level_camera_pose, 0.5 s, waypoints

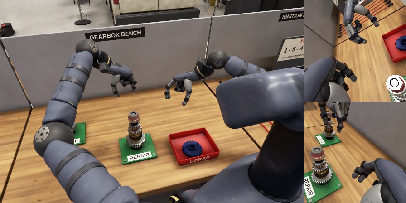R 87 514 688, -29 88 -37, -78 0 62, 63, tips 15 8 124, 24 86 125, 6 86 125, -10 40 66, -21 39 60. L -119 470 686, 1 100 0, -87 1 -49, 31, tips 16 -15 125, 15 -78 125, 6 -44 74, -10 -41 64, -21 -39 58. Camera 1572, -1 61 80, 100 2 0
R522628422471588463422500562063t500500500i500500500m500500500r500500500l500500500 L470618421501600500413501451031t500500500i500500500m500500500r500500500l500500500

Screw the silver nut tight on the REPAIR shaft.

R521628422471588463422500562063i500501500l501501500 L466609428500600500413500451031t501500500r500501502l500500501
